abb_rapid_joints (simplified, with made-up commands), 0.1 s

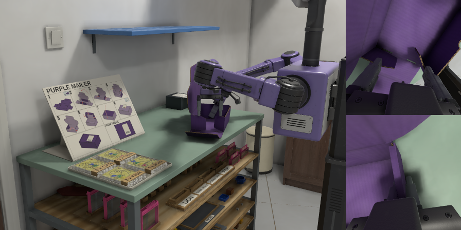R joints 106 59 61 109 -86 -62 56, 560 -247 25, 41 10 -91, 26 -97 1, 13. L joints 101 7 80 81 -47 -100 43, 485 -54 88, 1 -1 -100, -86 -51 0, 90. Torso joints 659. Base. Camera -224 1462 536, 50 -83 -27, -86 -52 0
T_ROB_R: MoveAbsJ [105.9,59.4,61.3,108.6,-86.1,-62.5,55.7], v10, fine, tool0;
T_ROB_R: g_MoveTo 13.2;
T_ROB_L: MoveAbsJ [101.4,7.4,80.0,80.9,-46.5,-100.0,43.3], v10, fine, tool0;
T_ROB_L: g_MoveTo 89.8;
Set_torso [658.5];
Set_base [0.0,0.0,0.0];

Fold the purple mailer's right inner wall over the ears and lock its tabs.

T_ROB_R: MoveAbsJ [104.2,58.7,60.8,107.9,-88.5,-60.1,55.8], v100, fine, tool0;
T_ROB_R: g_MoveTo 8.6;
T_ROB_L: MoveAbsJ [101.1,6.9,79.6,80.4,-47.0,-100.0,43.0], v40, fine, tool0;
T_ROB_L: g_MoveTo 90.2;
Set_torso [657.1];
